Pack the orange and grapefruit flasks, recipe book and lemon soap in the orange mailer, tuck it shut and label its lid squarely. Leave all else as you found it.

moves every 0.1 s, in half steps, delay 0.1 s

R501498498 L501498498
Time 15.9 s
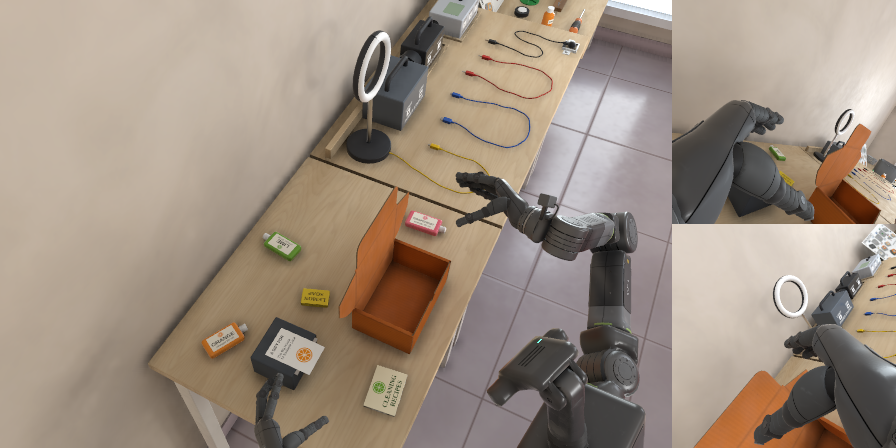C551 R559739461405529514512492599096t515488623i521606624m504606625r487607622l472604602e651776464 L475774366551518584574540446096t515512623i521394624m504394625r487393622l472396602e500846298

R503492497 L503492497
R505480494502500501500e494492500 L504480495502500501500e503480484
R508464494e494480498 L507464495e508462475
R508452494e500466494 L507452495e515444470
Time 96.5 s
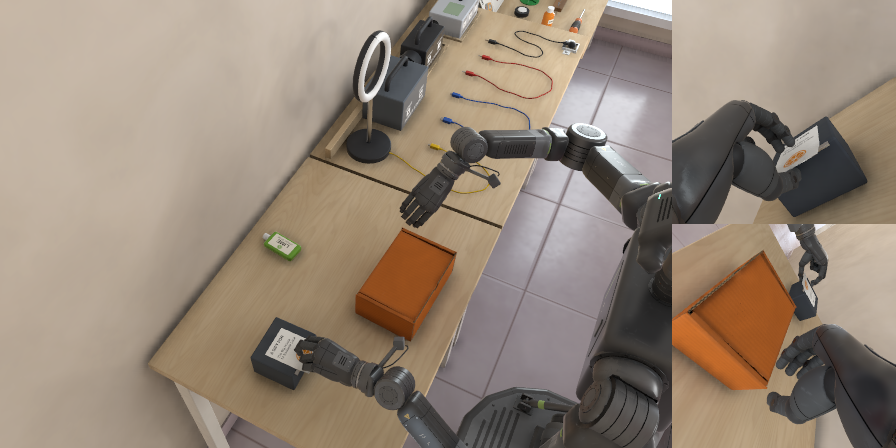C551 R544795495464593513450493414029t515525624i521569625m504569625r487570621l473572609e645764523 L476808407437571532563570468024t515475624i524436625m506435625r490459566l479460559e572816328

Li500504500m500504500
L504496498t500496500i500504500m500504500
L504498498t500496500i500504500m500504500
Lt500496500i499504500m500505500
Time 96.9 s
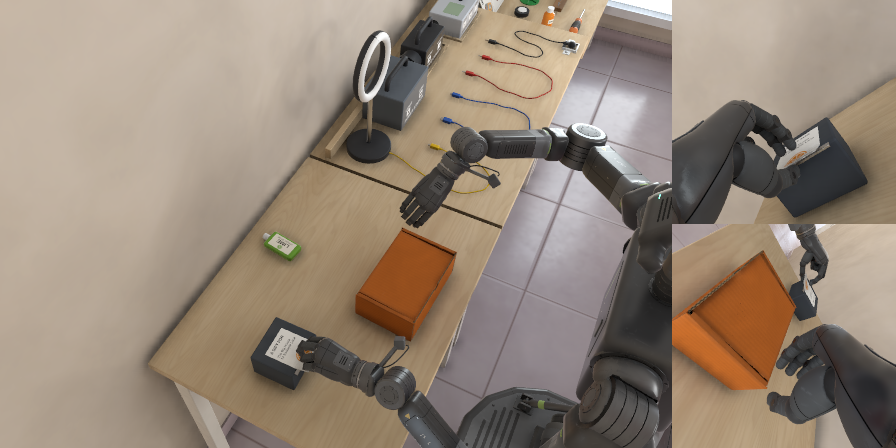C551 R544795494464593513450493414029t515525624i521569625m504569625r487570621l473572609e645764523 L477808407437571532563570468015t515471624i524441625m506440625r490459566l479460559e572816328

L503496496t500496500i499504500m500505500
L505488497t500496500i500504500m500505500
L507476496501500502500t500496500i500504500m500505500
L512460494504500507500t500496500i500504500m500504500
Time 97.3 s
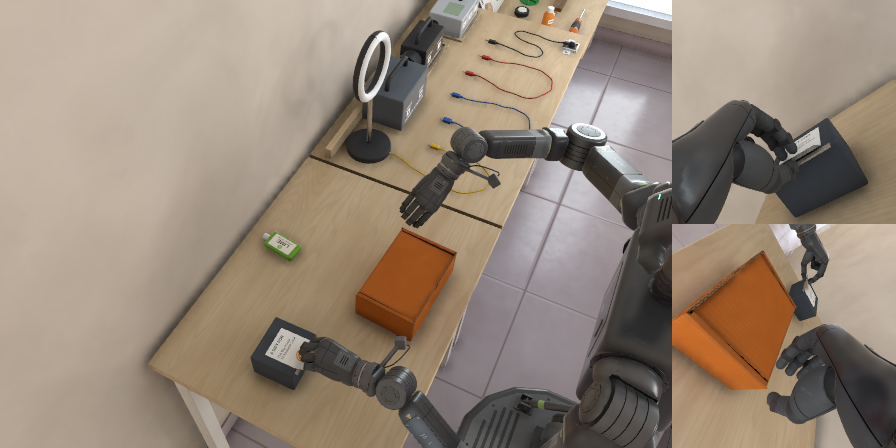C551 R544795494464593513450493414029t515525624i521569625m504569625r487570621l473572609e645764523 L477807407437571532563570468004t515466624i524446625m506447625r490459566l479460559e572816328

L519446488507500514500t500496500i500503500
L525440487509500518500t500496500
L527440486510500520500t500496500
L525442487509500518500t500496500
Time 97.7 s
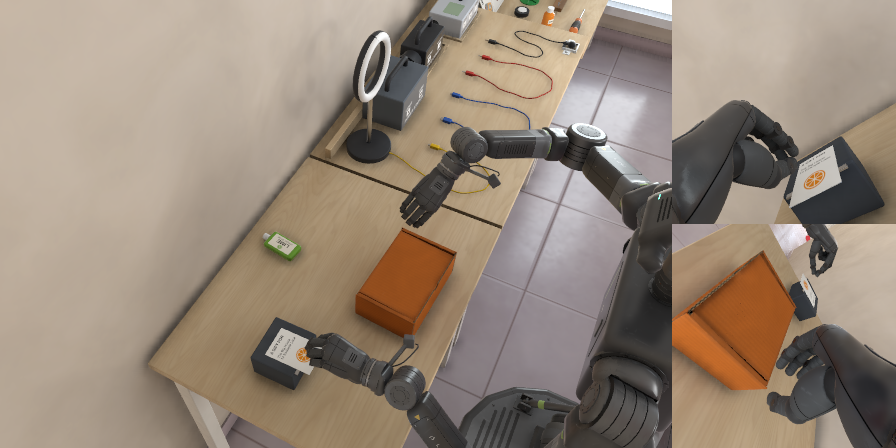C551 R544795494464593513450493414029t515525624i521569625m504569625r487570621l473572609e645764523 L480796405431563535556578472000t515461624i524449625m506450625r490459566l479460559e574816327

L521452489508500516500t500499500i500501500m500501500
L514468493505500511500t500493497i499504498m499504498r500500498l500500499
Lt501488495i498507497m499506496r500500497l500500497
L501496497t501486495i498507498m499506497r500500497
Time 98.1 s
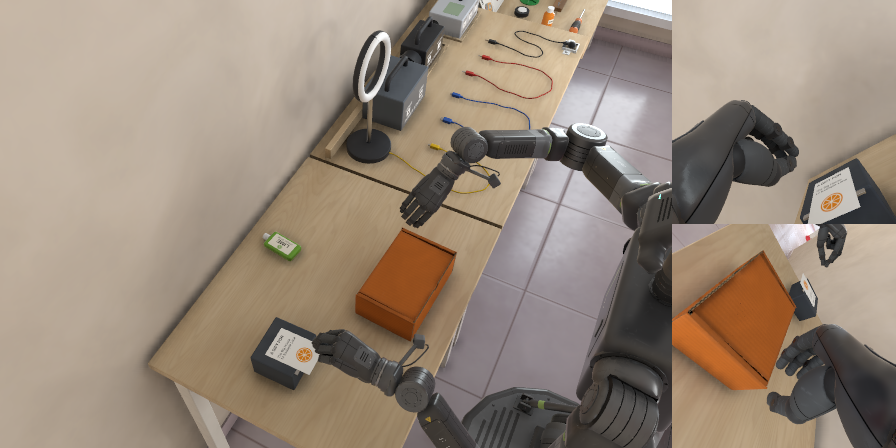C551 R544795494464593513450493414029t515525624i521569625m504569625r487570621l473572609e645764523 L484788403425555538549584475000t515459624i524450625m506451625r490459565l479460558e578818326

Lt500495498i499502499m500502499r500500497l501499497
Lt500498500i499501499m500501500r500500497
Lr500500497l500500498
L504496503r500499498l500500499
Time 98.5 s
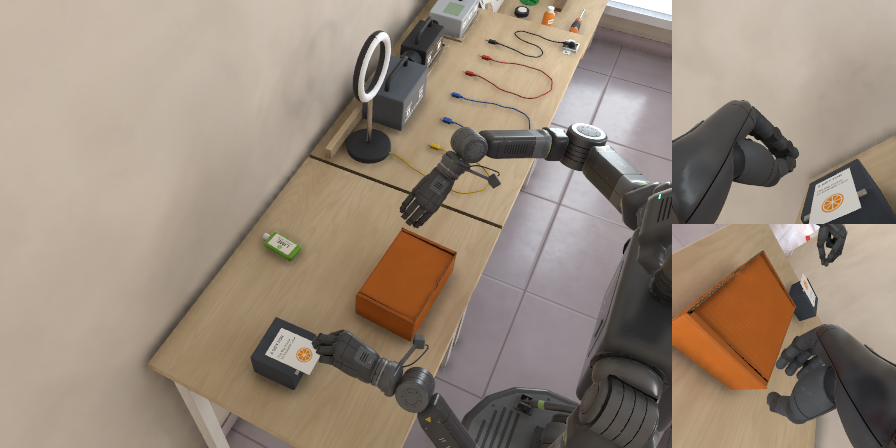C551 R544795494464593513450493414029t515525624i521569625m504569625r487570621l473572609e645764523 L484788403425555538549584475000t514460624i523452625m506451625r490459561l479460555e578818326

L521486523497500495500i501499500
L543474548495500491500t501496499m500501500r500499500e482500531
L564462573494502488500r500500501l500500501
L579460588493502486500t500497498i500498500
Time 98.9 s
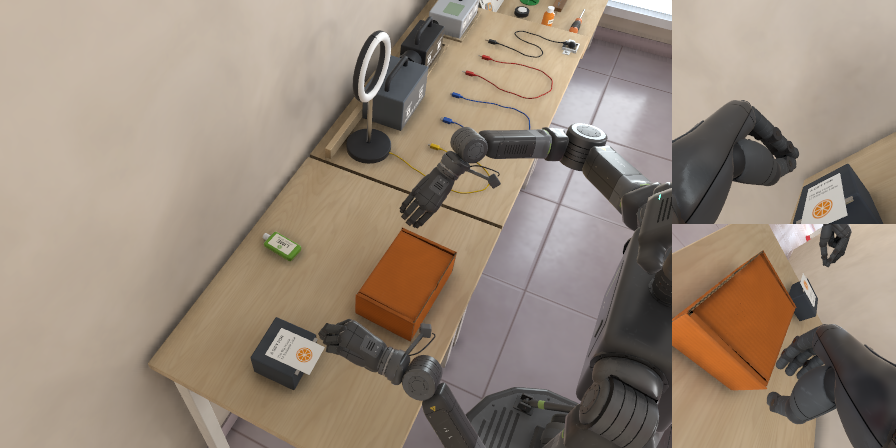C551 R544795494464593513450493414029t515525624i521569625m504569625r487570621l473572609e645764523 L489785409428558537552581474000t515460625i523452625m506451625r490459560l479460554e576818329

L589464594495500489500t500497498m500500499r500500502l500501502
L593474594496498493500t500496499m500501499e496502588
L595482593499496498500i501499500r499500500l501500500e478490558
L594488591503498505500t501495499r500500499e462478540
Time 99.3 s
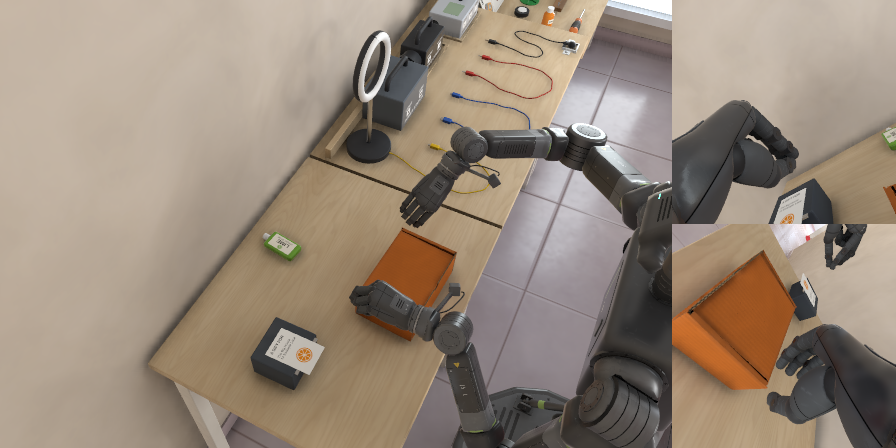C551 R544795495464593513450493414029t515525624i521569625m504569625r487570621l473572609e645764523 L506780428432564534558576471000t514460624i523452625m506451625r490459562l478461556e575819347

L593500589507502510500r500500499e461478529
L595510588514506513500t500496498i500498500e468480525
L595522584518510513500e498496528
L593528580520512512500e531512534
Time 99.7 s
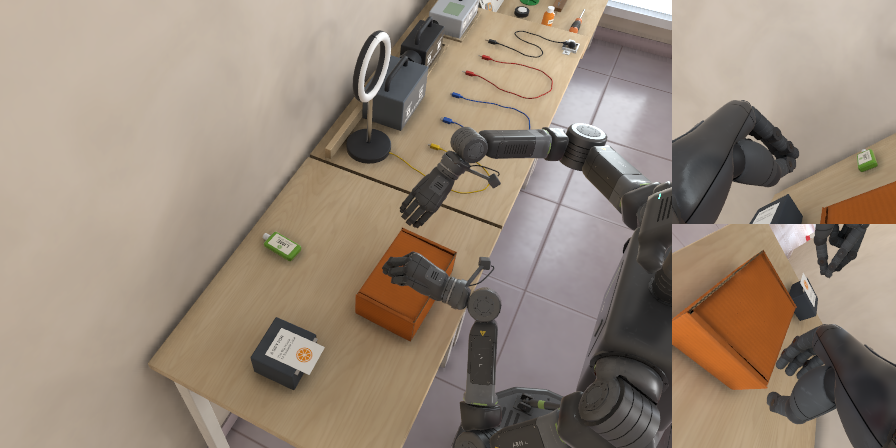C551 R544795495464593513450493414029t515525624i521569625m504569625r487570621l473572609e645764523 L525780447427557539551582476000t514460624i523452625m506451625r490459561l479460555e568815354

L576536565516512510500e541518524
L552540545514508509500e534516510
L526544520
L510542506r500500499
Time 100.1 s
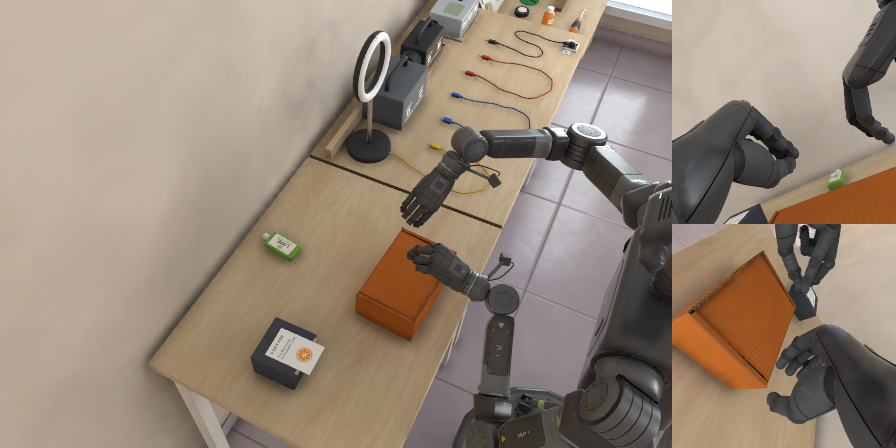C551 R544795495464592513450493414029t515525624i521569625m504569625r487570621l473572609e645764523 L538787459427547549544588482000t514460624i523452625m506451625r490459561l479460555e574818358

L508536494504502503500
L516532487505502506500
L521530485505500511500
L521528485505498511500
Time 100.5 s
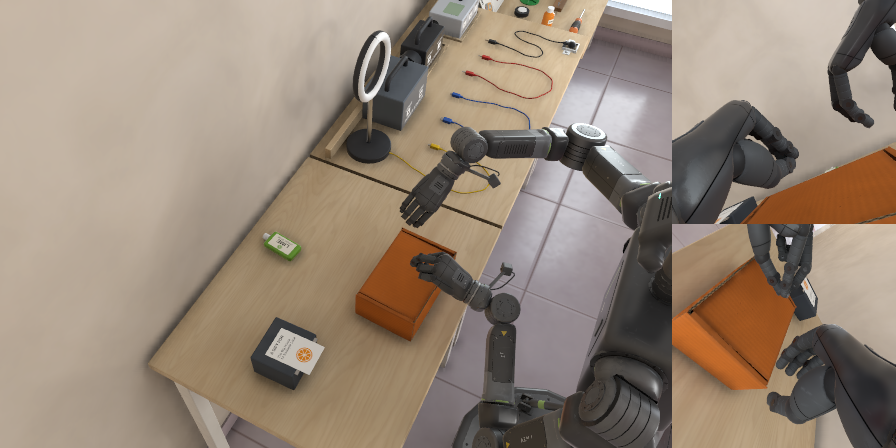C551 R544795495464593513450493414029t515525624i521569625m504569625r487570621l473572609e645764523 L541795458426544551541590484000t514460624i523452625m506451625r490459561l479460555e577820355

L521528485505498511500
L520526485506498508500
L514516488
Li501498500
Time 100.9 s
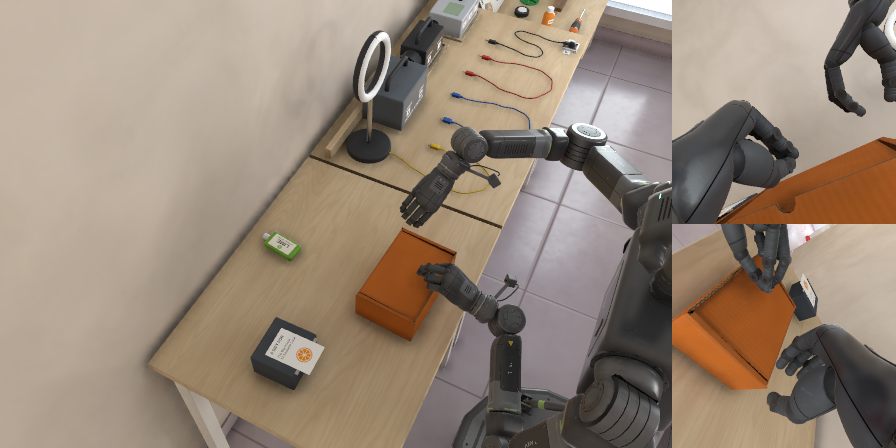C551 R544795495464592513450493414029t515525624i521569625m504569625r487570621l473572609e645764523 L545800456422537551536593488000t514460624i523452625m506451625r490459561l479460555e580821351

hold
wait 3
L499496498
L498496496
hold
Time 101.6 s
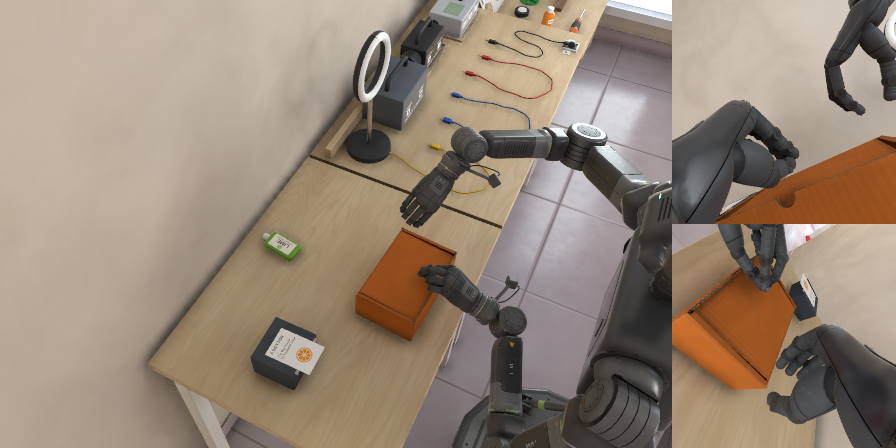C551 R544795495464593513450493414029t515525624i521569625m504569625r487570621l473572609e645764523 L545800456422537551536593488000t514460624i523452625m506451625r490459561l479460555e581822350

hold
hold
L498476496499500498500i501495501e491496505
L493454490495500496500t500504500i503490502m501493501r500500501l500500501e486494507
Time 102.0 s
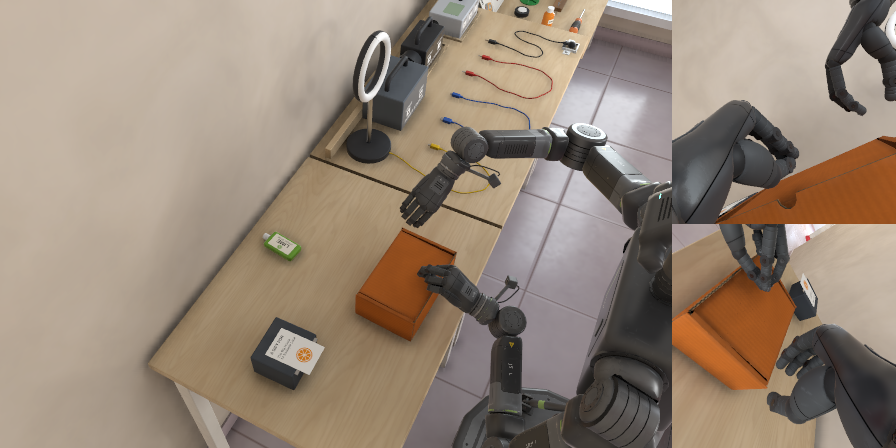C551 R544795495464593513450493414029t515525624i521569625m504569625r487570621l473572609e645764523 L545800456422537551536593488000t514460624i523452625m506451625r490459561l479460555e581822350

L467450470485496483500t500517501i502478502m501482501r500501503l500500502e481492498
L439464446474492471500t500526501i501473501m501472501r500502503l500501503e474490489
L421474428470490464500i499479499m500480500r500501503l500501503e461484482
L417486421469490462500i499487498m499488499l500500502e452478482
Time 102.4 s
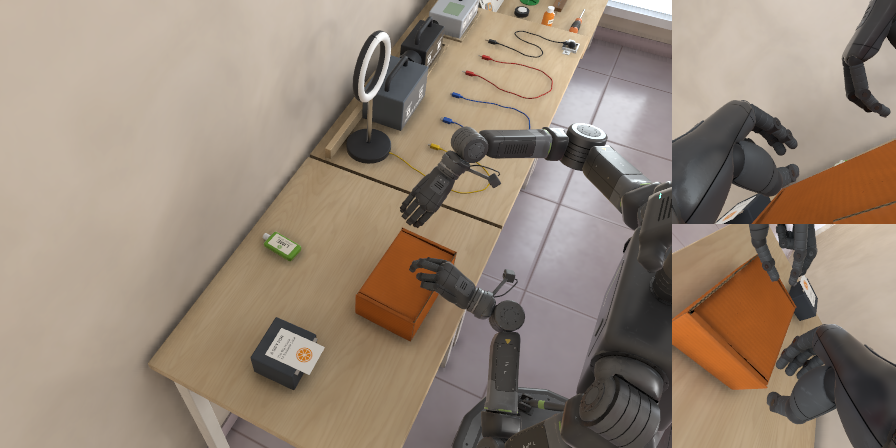C551 R544795495464592513450493414029t515525624i521569625m504569625r487570621l473572609e645764523 L538793450426550545546587480027t514475625i525433627m507433626r490460563l479460557e577820350

L414492420472492463500r500500502l500500501e449472479
L414500420476492463500t501501500i499498499r500499501e448470473
L415510422485494467500
L418522423493494474500
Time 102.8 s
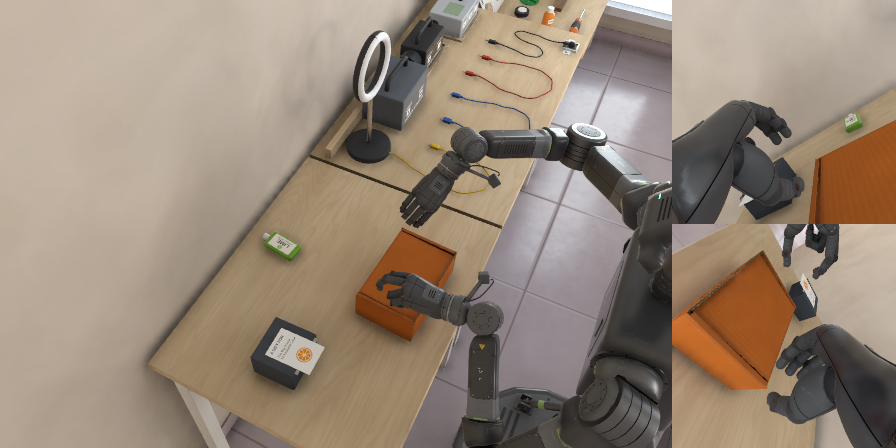C551 R544795495464592513450493414029t515525624i521569625m504569625r487570621l473572609e645764523 L522792434440574529567567469050t514486625i524421625m506421625r490460566l478461559e567815345

L419534425496496484500
L420542427495498496500
L421542426500502509500e506478402
L422538423506504520500e519478396
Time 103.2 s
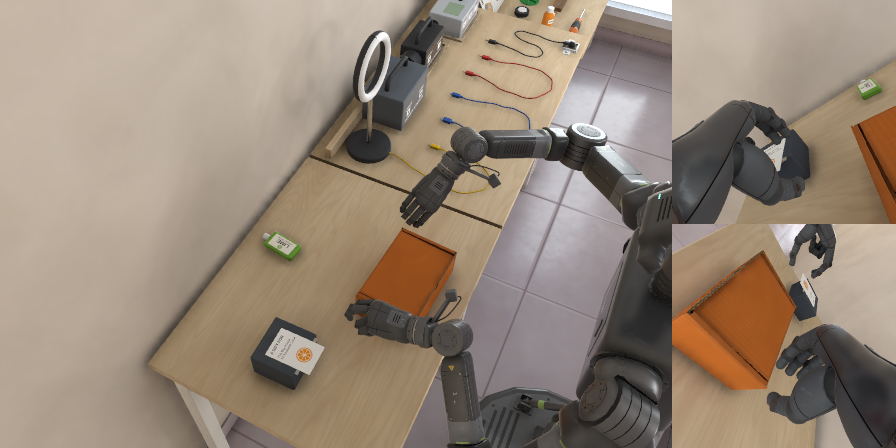C551 R544795495464593513450493414029t515525624i521569625m504569625r487570621l473572609e645764523 L505799419449582524576557468050t515486625i523421625m506421625r490459566l478461559e563811332

L425534424510506524500e528480405
L427532432510506524500
L438528458506506517500
L452522484
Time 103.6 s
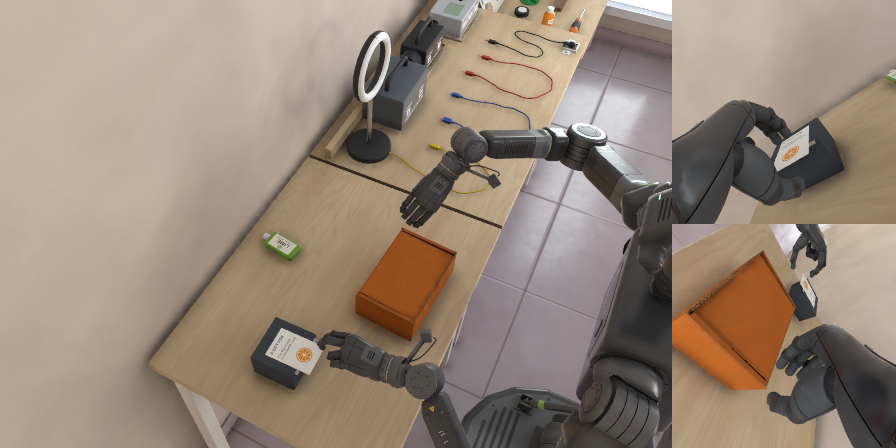C551 R544795494464592513450493414029t515525624i521569625m504569625r487570621l473572609e645764523 L489806405439573530566568469050t515486625i523421625m506421625r490459566l478461559e568807313

L473512500
hold
hold
hold
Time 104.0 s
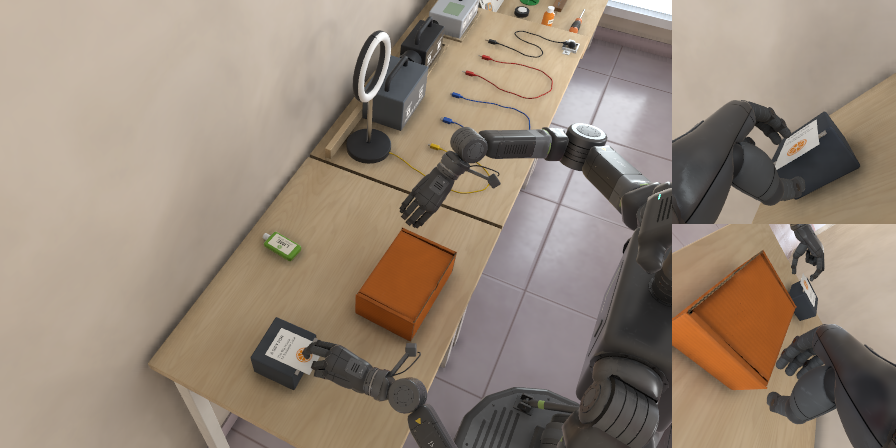C551 R544795495464593513450493414029t515525624i521569625m504569625r487570621l473572609e645764523 L482809403437571532563571468050t515486625i523421625m506421625r490459566l478461559e568807313

hold
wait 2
L503498501
hold
hold
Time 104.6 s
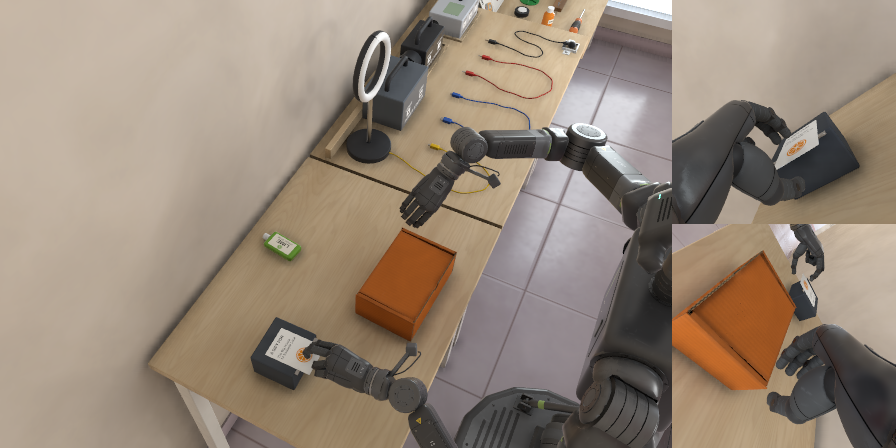C551 R544795494464593513450493414029t515525624i521569625m504569625r487570621l473572609e645764523 L483809403437571531563571468050t515486625i523421625m506421625r490459566l478461559e568807313

hold
L495500503t500494500i500505500m500504500
L486502507
L479502511t500494500i500505500m500504500
L477500512t500495500i500505500m500504500
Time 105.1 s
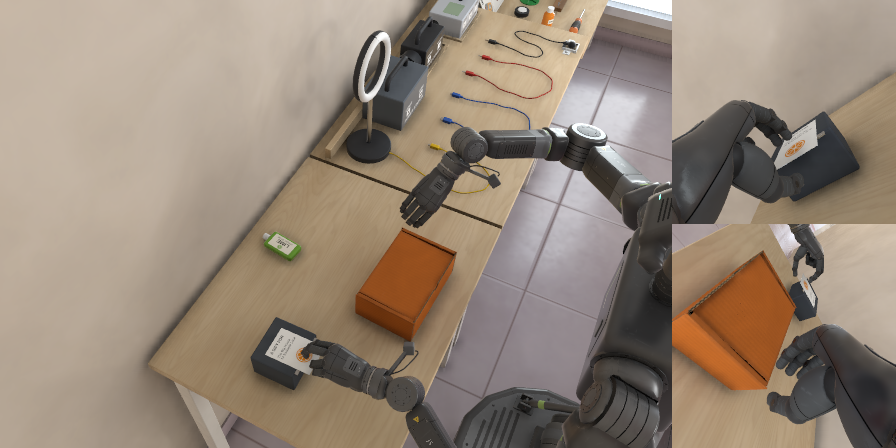C551 R544795494464593513450493414029t515525624i521569625m504569625r487570621l473572609e645764523 L481810405437571531563571468041t515481625i523425625m506425625r490459566l478461559e567807314

L479502511t500496500i500505500m500504500
L481500507t500496500i500505500m500504500
L489496505t500495500i500505500m500504500
L496492502t500495500i500505500m500504500
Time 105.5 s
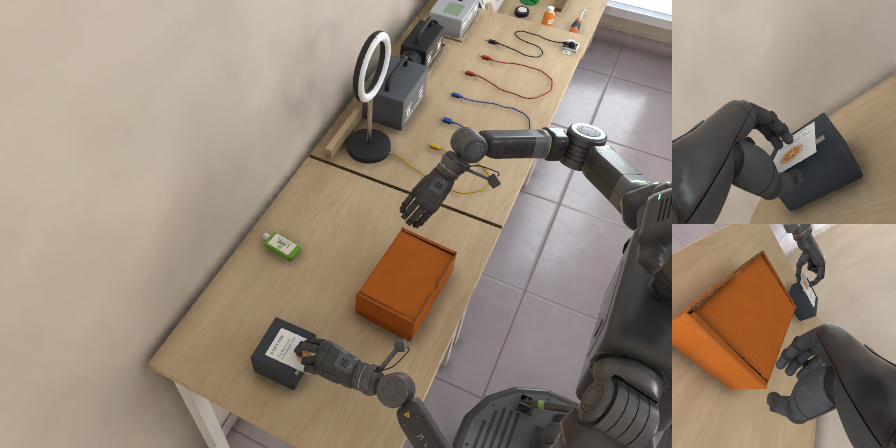C551 R544795494464593513450493414029t515525624i521569625m504569625r487570621l473572609e645764523 L476811407437571531563571468031t515476625i523431625m506429625r490459566l478461559e565807318

L502490499t500495499i500505500m500504500
L504490498t500495499i500505500m500504500
L502490499t500496500i500505500m500504500
L502492499i500505500m500504500
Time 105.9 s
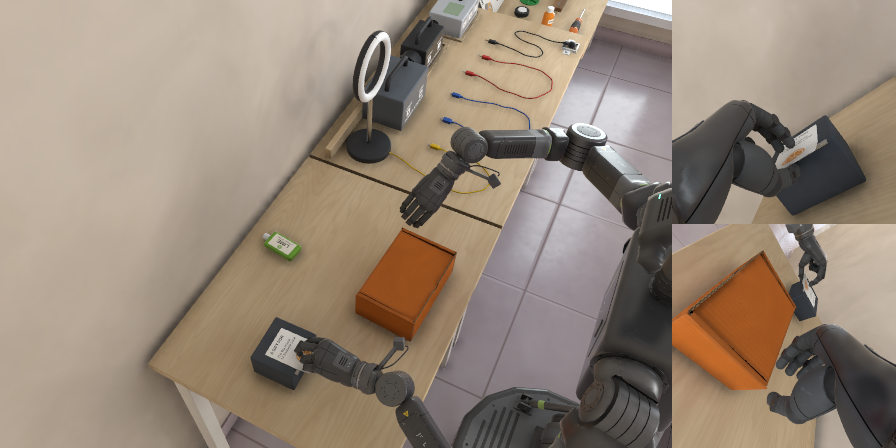C551 R544795494464593513450493414029t515525624i521569625m504569625r487570621l473572609e645764523 L476809407437571531563571468018t516470624i523438625m506435625r490459566l478461559e564807318

L502492499t499497500i500505500m500504500
Lt499496500i500505500m500504500
L503494496t500496500i500505500m500504500
L503496496t500496500i500505500m500504500
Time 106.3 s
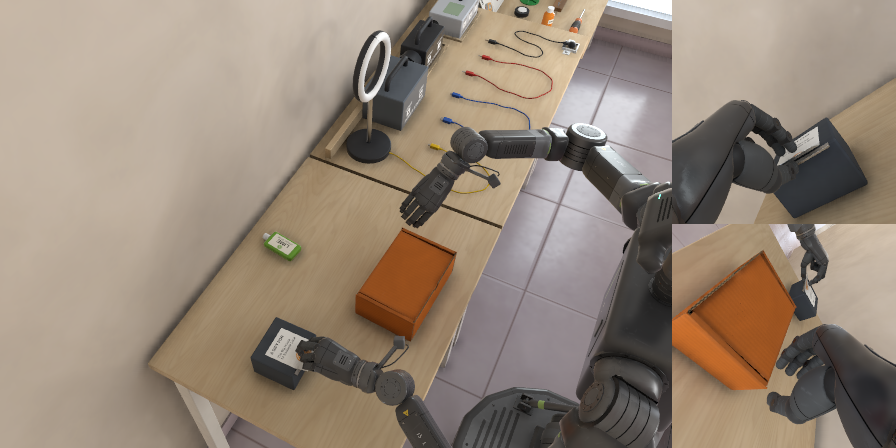C551 R544795494464593513450493414029t515525624i521569625m504569625r487570621l473572609e645764523 L476808407437571532563571468009t515466624i524444626m506440625r490459566l478461559e563806318

L503496496t500496500i500505500m500504500
L504498498t500495500m500504500
Lt500495500m500505500
Lt500495500m500505500
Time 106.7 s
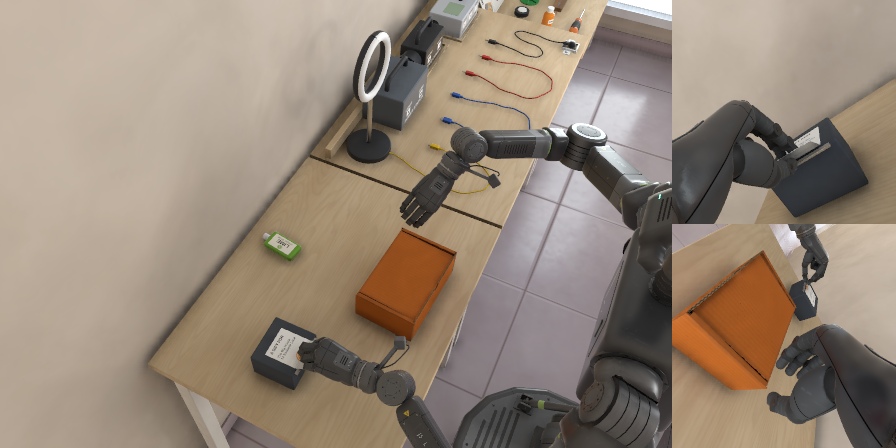C551 R544795494464593513450493414029t515525624i521569625m504569625r487570621l473572609e645764523 L477808407437571531563571468001t515462625i524448626m506445625r490459566l478461559e564806318

Lt500497499i499504499m500500499
Lt501492497i498507497m500501498r500500499l501500499
Lt501486494i498510496m500504497r500500497l501500497
L504494498t502479491i497512495m500507496
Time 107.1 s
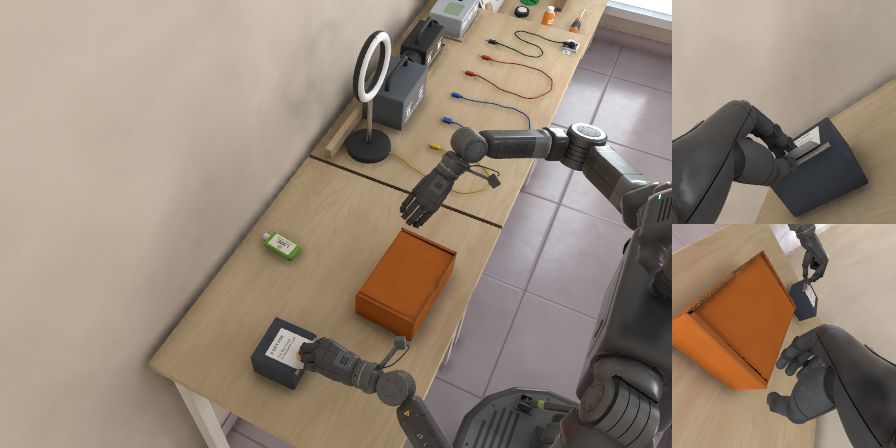C551 R544795494464593513450493414029t515525624i521569625m504569625r487570621l473572609e645764523 L477808407437571531563571468000t515460625i524448626m506447624r490459565l479461559e564806318

L505484497t503473487i495516493m499510495r500500497l500500497
L509472495502500504500r500500497
L512462494504500507500i495517493m499510495l501499498e498492487
L516454492506500512500i496516493m500511494r500500497l501499498
